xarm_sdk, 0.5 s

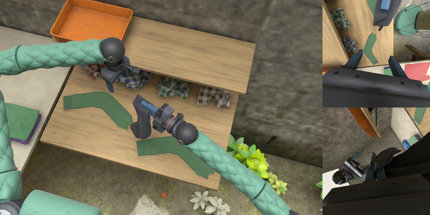R 629 -63 401, 35 94 0, -37 14 -92, 5. L 671 53 457, 0 0 -100, -93 36 0, 75. Base. Camera -19 -317 1705, 45 12 -89, 28 -96 1
right.set_servo_cartesian([629.0, -63.4, 400.7, -89.8, 23.7, -20.6])
right.set_gripper_position(40)
left.set_servo_cartesian([670.8, 53.0, 457.3, 180.0, 0.1, -110.8])
left.set_gripper_position(578)
base.move(0.0, 0.0, 0.0)

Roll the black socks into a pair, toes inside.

right.set_servo_cartesian([628.9, -62.9, 400.3, -87.1, 79.1, -18.0])
right.set_gripper_position(0)
left.set_servo_cartesian([671.0, 52.9, 457.2, 179.9, 0.1, -110.7])
